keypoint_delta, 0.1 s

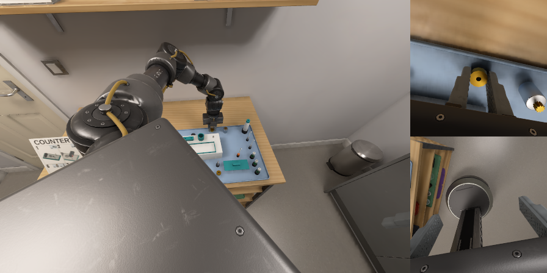R 408 340 -12, 0 100 0, 62 0 -78, 110. L 42 706 570, 0 100 0, 99 0 10, 23. Base. Head 52 54. Camera 733, 0 81 59, 100 0 0

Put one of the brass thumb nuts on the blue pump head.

R500500500 L486474498491500500507500500 B500500500 E499500
